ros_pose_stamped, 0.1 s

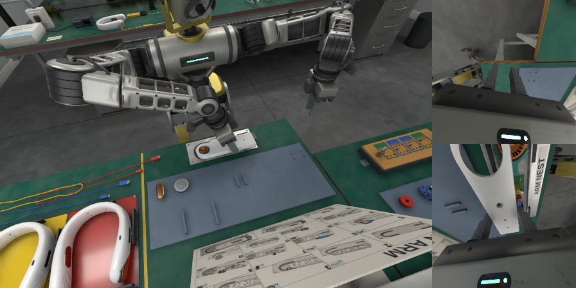R 349 41 809, 0 34 -94, -100 1 1, 54. L 331 332 855, 0 0 -100, 97 -26 0, 26. Base. Camera 754 -96 1325, -62 13 -77, 27 96 -6
right_pose: {position: {x: 0.3487, y: 0.0411, z: 0.8085}, orientation: {x: -0.692, y: 0.701, z: 0.123, w: 0.120}}
right_gripper: {position: 0.0536}
left_pose: {position: {x: 0.3307, y: 0.3323, z: 0.8545}, orientation: {x: 0.794, y: 0.609, z: 0.000, w: 0.000}}
left_gripper: {position: 0.0256}
base: {forward: 0.0000, left: 0.0000, turn_left: 0.000}

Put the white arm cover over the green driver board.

right_pose: {position: {x: 0.3453, y: 0.0408, z: 0.8086}, orientation: {x: -0.692, y: 0.701, z: 0.126, w: 0.117}}
right_gripper: {position: 0.0492}
left_pose: {position: {x: 0.3308, y: 0.3322, z: 0.8545}, orientation: {x: 0.794, y: 0.609, z: 0.000, w: 0.000}}
